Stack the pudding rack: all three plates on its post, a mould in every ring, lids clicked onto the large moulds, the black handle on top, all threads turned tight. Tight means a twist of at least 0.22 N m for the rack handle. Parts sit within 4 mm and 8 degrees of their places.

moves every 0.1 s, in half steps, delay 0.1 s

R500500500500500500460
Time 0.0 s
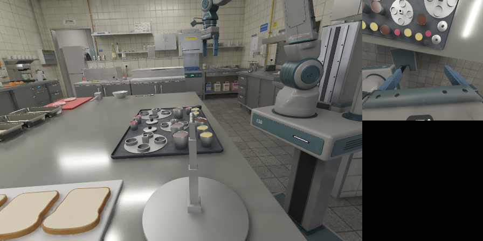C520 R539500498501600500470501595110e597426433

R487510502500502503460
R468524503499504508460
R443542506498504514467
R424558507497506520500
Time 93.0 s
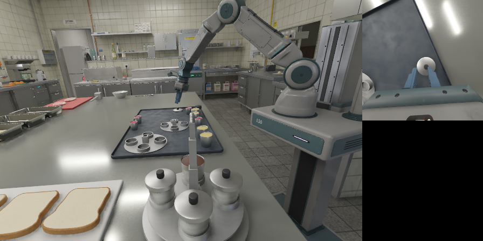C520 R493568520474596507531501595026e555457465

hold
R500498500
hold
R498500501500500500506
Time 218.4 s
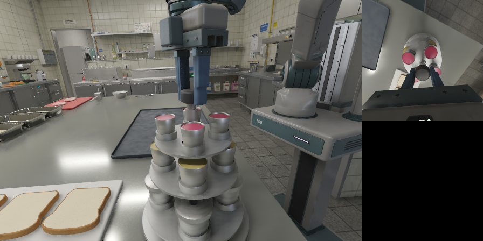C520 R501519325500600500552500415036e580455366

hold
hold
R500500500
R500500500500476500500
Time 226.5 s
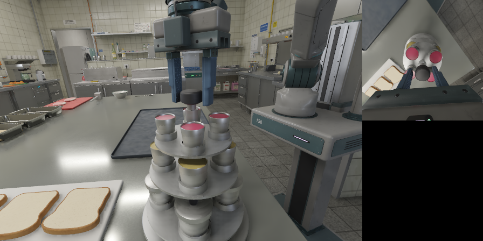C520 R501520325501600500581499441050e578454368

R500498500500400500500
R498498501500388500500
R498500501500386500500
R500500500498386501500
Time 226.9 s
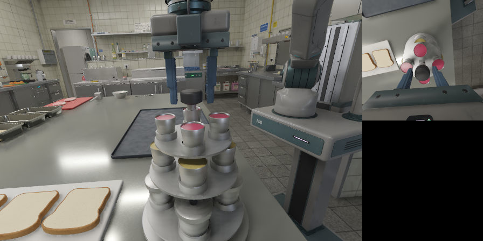C520 R501520325501600500600499500050e576453371

R500500500498386501500
R501500502500386500500
R500500500501388502500
R500500500501388502500
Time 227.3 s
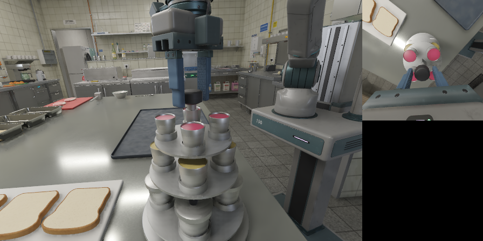C520 R501520325501600500567499574050e573451375

R501498502500386500500
R500498500500386500500
R498500501500386500500
R500500500500386500500
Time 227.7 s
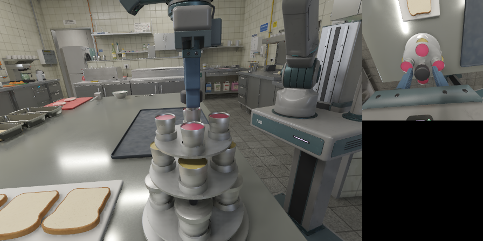C520 R501520325501600500491500600050e571450379

R500500500500388500500
R500500500498388501500
R500500500498386501500e492496513
R501500502501386502500
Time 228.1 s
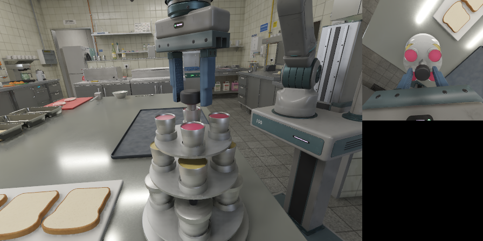C520 R501520325501600500415501553050e567450383

R500500500501386502500
R500500500500386500500
R498500501500386500500
R500500500498388501500
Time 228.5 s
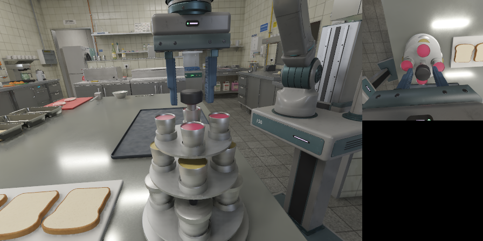C520 R501520325501600500404501473050e564450386

R500500500498388501500
R501498502501386502500
R500500500501386502500
R500500500500386500500
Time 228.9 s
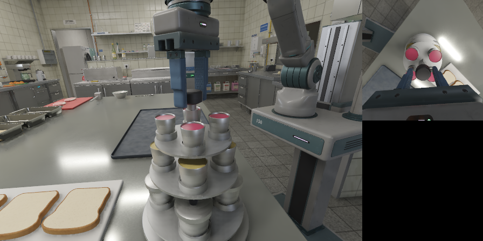C520 R501520325501600500445500416050e562450389

R498500501500412500500
R500500500498456501500
R502500499498488501500
hold
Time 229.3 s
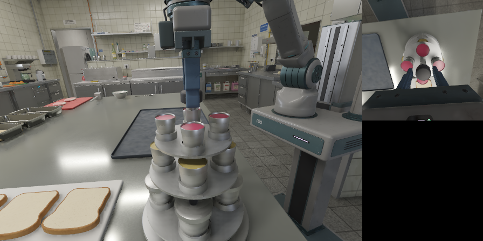C520 R501520325500600500503500400050e559451391

hold
R500500500500500500460
R500500500500500500460
R500500500500500500460
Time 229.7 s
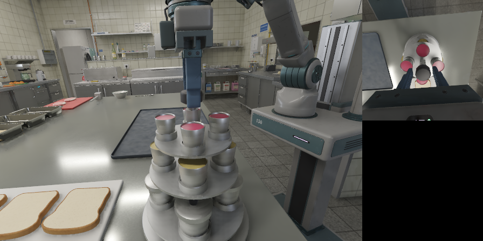C520 R501520325500600499504499400037e559451391

R500500503500500500490
R500500503502524499490
R500500503502566499490
R500500503502596499500
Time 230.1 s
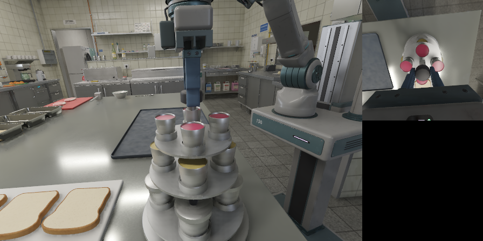C520 R501520325500600499498499400036e559451391

R500500503502608499500
R500500503502610499500
R500500503500608497500
R500500503500608497500
